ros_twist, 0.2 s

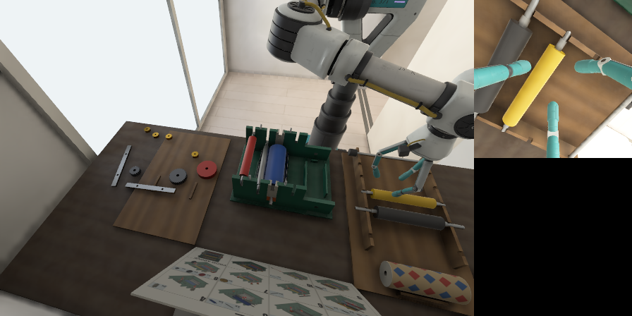R 525 71 107, -1 -1 -100, -100 -5 1, 62, tips 0 -38 200, 32 19 199, -32 19 200. Base. Camera 947 -266 644, -61 -17 -77, -22 97 -4

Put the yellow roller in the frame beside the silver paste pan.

twist: {linear: {x: 0.007, y: 0.137, z: -0.050}, angular: {x: 0.01, y: 0.01, z: -0.15}}
gripper: {position: 0.062}
thumb: {thumb_x: 0.000, thumb_y: 0.000, thumb_z: 0.000}
index: {index_x: 0.000, index_y: 0.000, index_z: 0.000}
middle: {middle_x: 0.000, middle_y: 0.000, middle_z: 0.000}
cmd_vel: {linear: {x: 0.000, y: 0.000}, angular: {z: 0.00}}
